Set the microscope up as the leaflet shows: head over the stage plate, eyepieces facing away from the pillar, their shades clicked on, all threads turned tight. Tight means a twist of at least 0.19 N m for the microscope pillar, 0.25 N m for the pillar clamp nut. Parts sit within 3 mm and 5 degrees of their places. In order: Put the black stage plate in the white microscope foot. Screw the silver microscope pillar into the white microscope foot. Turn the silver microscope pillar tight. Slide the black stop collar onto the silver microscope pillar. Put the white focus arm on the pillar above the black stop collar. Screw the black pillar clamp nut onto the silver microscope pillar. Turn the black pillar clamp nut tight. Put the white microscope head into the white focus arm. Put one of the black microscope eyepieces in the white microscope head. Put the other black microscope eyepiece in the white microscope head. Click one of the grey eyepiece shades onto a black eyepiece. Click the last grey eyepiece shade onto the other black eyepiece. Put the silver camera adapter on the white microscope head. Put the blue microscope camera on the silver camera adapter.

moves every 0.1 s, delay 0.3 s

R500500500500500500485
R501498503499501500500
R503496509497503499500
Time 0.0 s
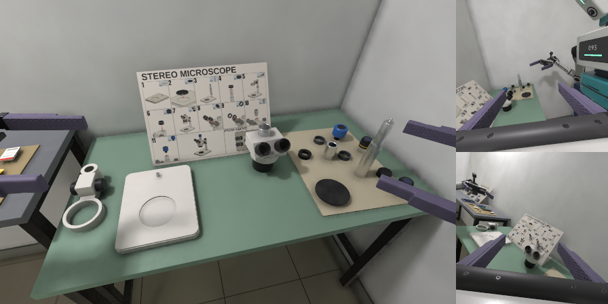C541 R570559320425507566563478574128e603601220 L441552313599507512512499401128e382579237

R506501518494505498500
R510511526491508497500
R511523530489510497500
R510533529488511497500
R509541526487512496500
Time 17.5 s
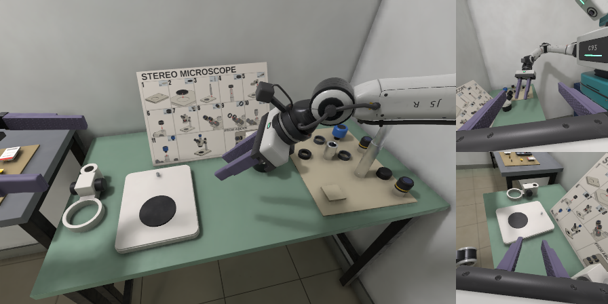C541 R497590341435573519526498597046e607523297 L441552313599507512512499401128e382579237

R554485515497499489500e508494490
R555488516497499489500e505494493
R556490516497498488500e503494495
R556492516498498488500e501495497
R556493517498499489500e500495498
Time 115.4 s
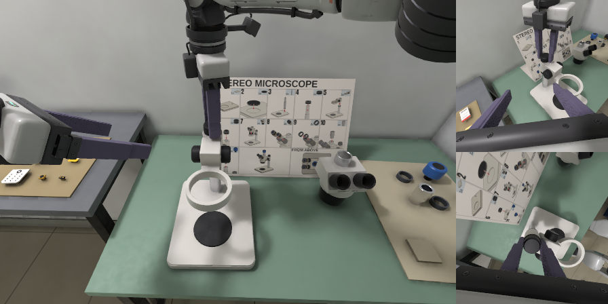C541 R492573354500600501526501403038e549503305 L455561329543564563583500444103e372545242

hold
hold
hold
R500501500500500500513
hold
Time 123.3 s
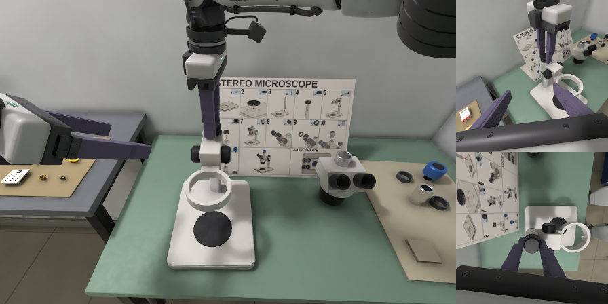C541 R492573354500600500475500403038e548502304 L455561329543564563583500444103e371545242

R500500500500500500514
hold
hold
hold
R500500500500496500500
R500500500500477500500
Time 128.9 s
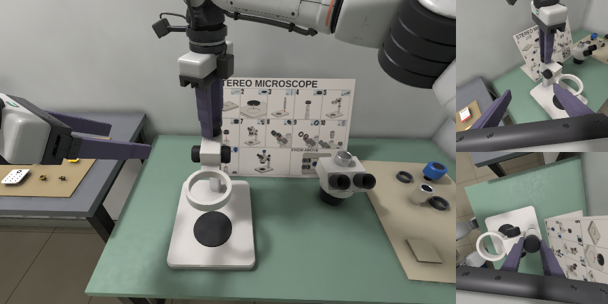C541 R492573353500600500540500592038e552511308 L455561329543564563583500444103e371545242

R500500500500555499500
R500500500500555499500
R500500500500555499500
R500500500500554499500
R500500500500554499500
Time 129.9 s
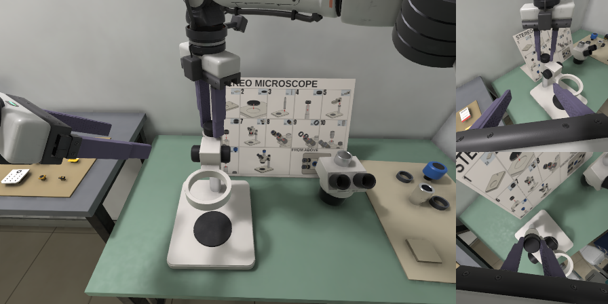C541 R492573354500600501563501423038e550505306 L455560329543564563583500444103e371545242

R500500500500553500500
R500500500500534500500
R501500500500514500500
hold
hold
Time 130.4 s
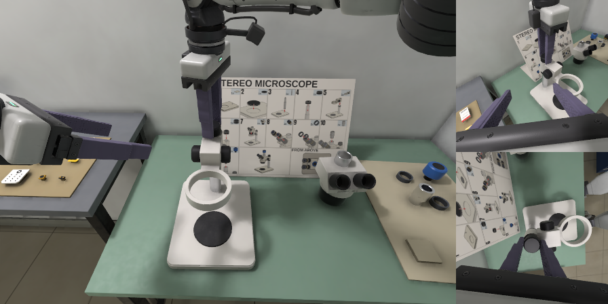C541 R492573354500600500464500407039e548502304 L455561329543564563583500444103e372545242

R500500500500501500516
hold
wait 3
R500500500500501500500
R500500500500497500500
R500500500500478500500
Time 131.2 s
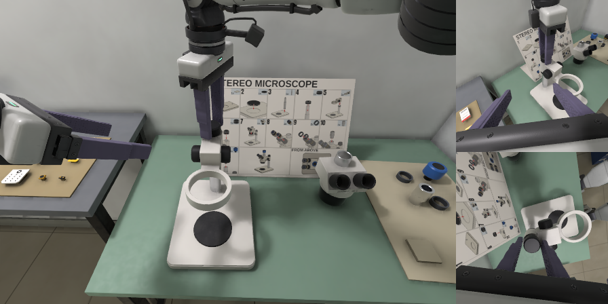C541 R492573354500600501459501409047e548502304 L455561329543564563583500444103e372545242

R500501500500457500500
R500501500500448500500
R500500500500446500500
R500500499500446500500
R500499500500450500500 L500502500
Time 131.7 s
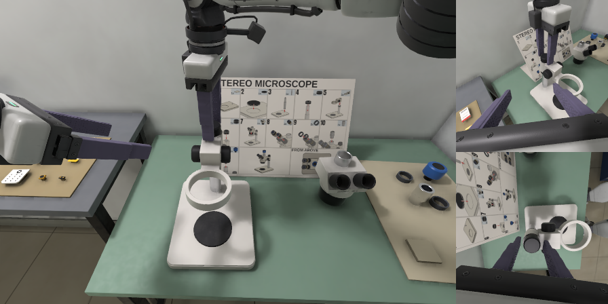C541 R492573354500600500490501401055e549503304 L455561329543564563583500444103e371545242

R500493500500469500500 L500508500
R501486500500489500500 L500517500
R506479499 L500530500
R514478498501499499540e510484493 L500542500
R529483496503496498540 L500549500
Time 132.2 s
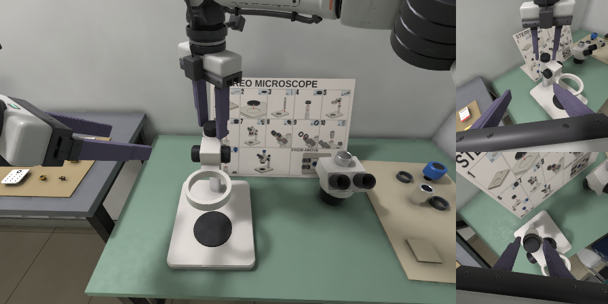C541 R492572353500600500570500428055e550506306 L455562329543564563583500444103e371546242

R543489494505492498540 L500551499
R551496494506489498540 L501550500
R552501493507488497540 L501546500
R551504494508487496535 L500535500
R550506494508487496500 L499523499
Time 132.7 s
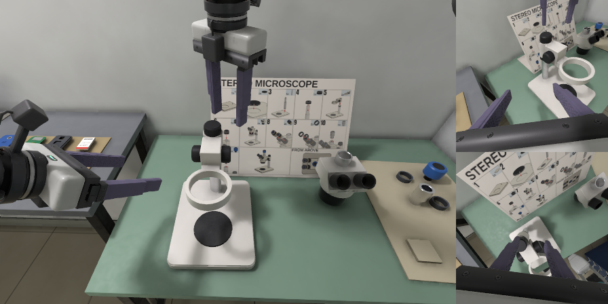C541 R504563352502600505576502435071e563497303 L455585329543564563583500444103e371554236

R550509494507487496500 L499511500
R550510494507487496500
R550512495507487497500
R550514496507487497500e547516473
R548516496508487496500e545522472 Le499496501
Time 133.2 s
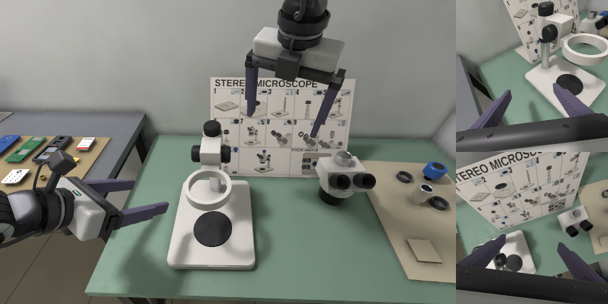C541 R532565349504598521589506456128e592496294 L455601329543564563583500444103e372560234

R546517496508487496500e545535473
R545521498508487496500e543543471
R544525499508487496500e537547468
R538528501507488496500e530544468
R531531503507489497500
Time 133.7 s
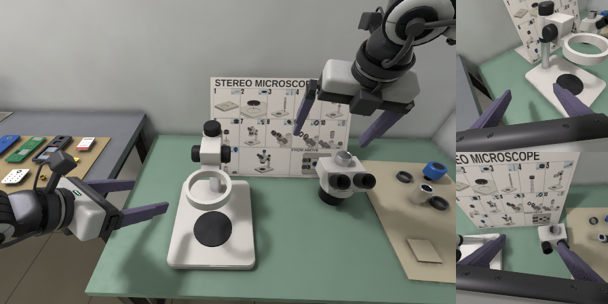C541 R556572347503594535597505478128e619508280 L455601329543564563583500444103e372559234

R519526504505492498500
R508518504503495498500
R502509503502497499500
hold
hold
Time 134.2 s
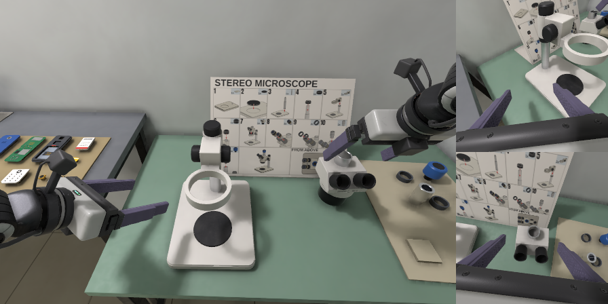C541 R576588348498587549600501503128e633529264 L455601329543564563583500444103e371559234

R500500500
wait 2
R500508502
R499516504
R499524506
R499527508
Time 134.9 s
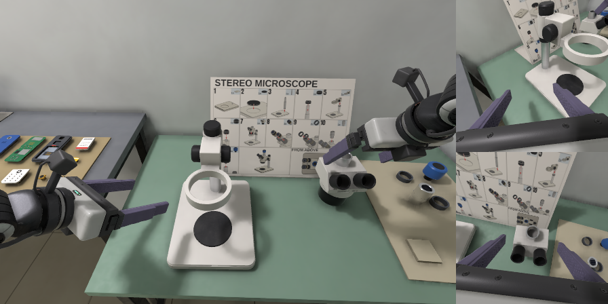C541 R577590348497586550600500505128e634530263 L455601329543564563583500444103e372559234

R499526507500500500500e497505509
R500522506e497507508 L500500500500501500500
R500517504e497503506
R500511503 L500500500
R500505502
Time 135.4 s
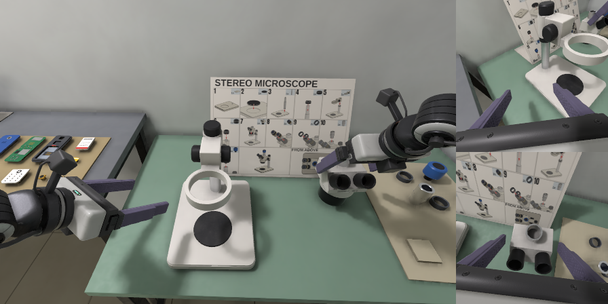C541 R577602352498587550600500505128e632531267 L455601329543564563583500444103e372559234

hold
hold
R500500500500500500460
R500500500500500500460
R500500500500500500460
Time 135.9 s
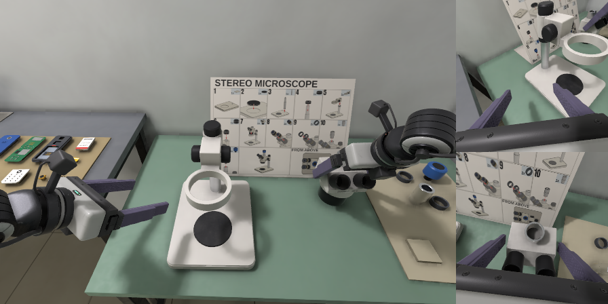C541 R577608353498587550600500505128e632532269 L455601329543564563582500443103e372559234

hold
R500499500500500500460
R500499500500500500460
R500500500500500500490
R500500500500500500490
R500500500500500500490
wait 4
R500492500
R499482500
R492464499
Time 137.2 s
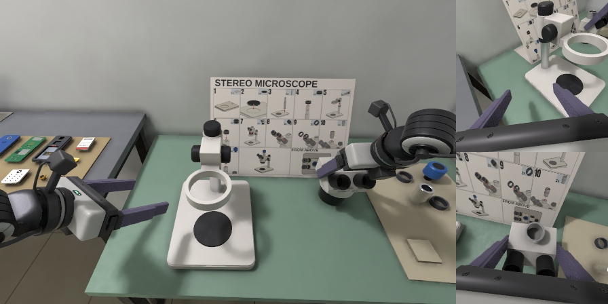C541 R577608353497587550600500505104e632532269 L455601329543564563582500443103e372559234

R483451497
R476443493502501500500
R472444492
R469447491e488478515
R467450491e485473516
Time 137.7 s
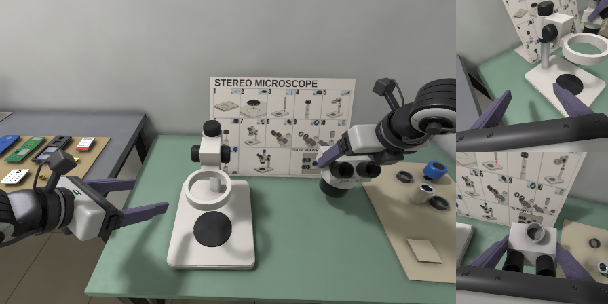C541 R572594351498587549600500505104e631530269 L455601328543564563582500443103e371559234

R464451490502501500500e482471518
R462453489e478470519
R460456488e474468518
R459458487e472468516
R457460486501501501500e468468515
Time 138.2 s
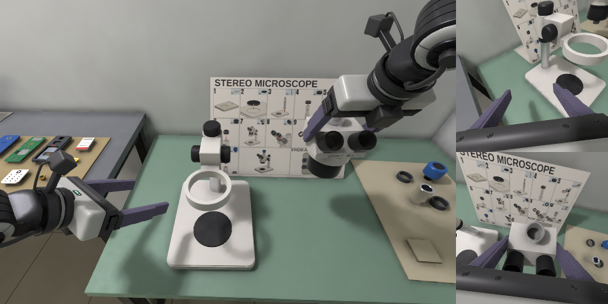C541 R555569345499587549600499503104e624518278 L455601328543564563582500443103e371559234

R455464486e465468514
R453468485502501500500e461469513
R452473484e458471511
R450479483e456474509
R449485482e454477507
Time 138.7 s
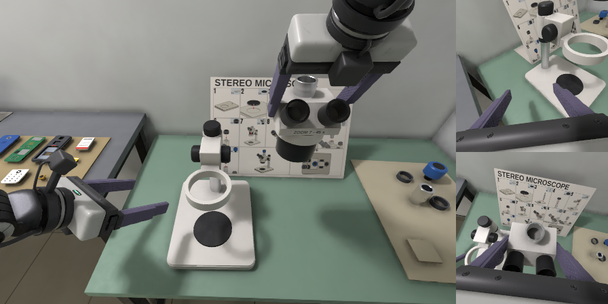C541 R532550338500587549600500502104e607501287 L455601328543564563582500443103e372559234

R448494482501501501500e452482506
R449502483e451487506
R454515484e455494507
R463524487500500500500e461499507
R478525492500501500500e474503506
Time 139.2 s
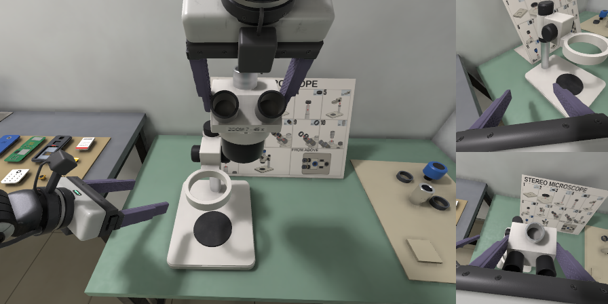C541 R505544329500587550600500500104e582488292 L455601328543564563582500443103e372559234

R491518496e488504504
R499508498e497503502
R501500499
hold
hold
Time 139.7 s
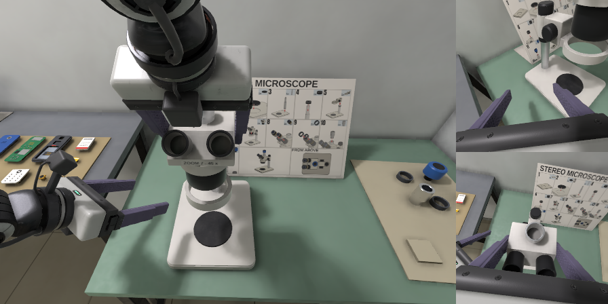C541 R491555324501587550600500499104e565488296 L455601328543564563582500443103e372559234

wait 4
R501501498501499500500
R501505497501499501500
R501507497
R500506499
R500506499
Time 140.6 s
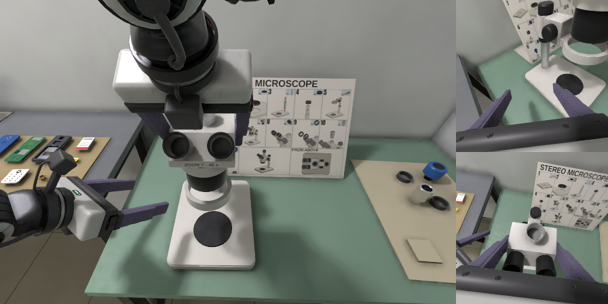C541 R491557324500587550600500499104e565488296 L455601328543564563582500443103e372559234

R500505499
R500503499
R500502499
hold
hold
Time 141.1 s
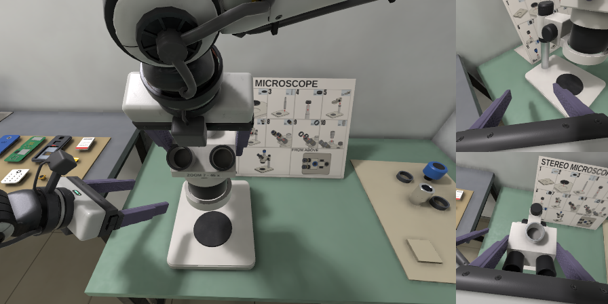C541 R491561324500587550600501500104e565490297 L455601328543564563582500443103e372559234

hold
hold
R500503499
R500511499
R500517498
R500516499e496504503
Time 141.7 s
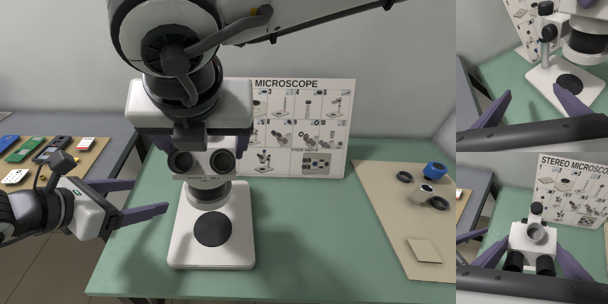C541 R491563324500587550600501500104e565491298 L455601328543564563582500443103e372559234

R500512499e497503502
R500506499e498502501
R500501499e499500500
Re501499500
hold
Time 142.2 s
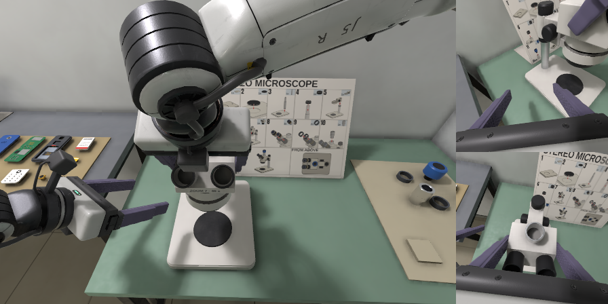C541 R491572324500587550600501500104e563493300 L455601328543564563582500443103e372559234

hold
R500500499500500500524
hold
hold
hold
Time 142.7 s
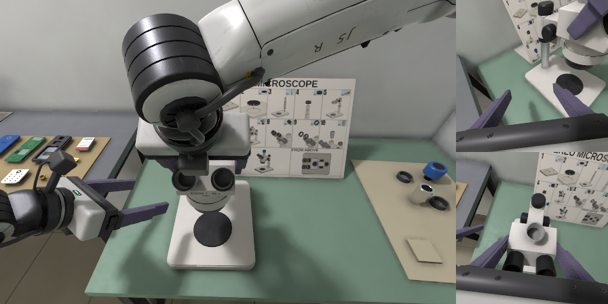C541 R491573324500587550600500500104e563494300 L455601328543564563582500443103e372559234

R501500499 L500499500
R500493500 L500493500
R501484501 L500484500
R505471504 L500471500
R511462508501499500500e518486489 L500459501
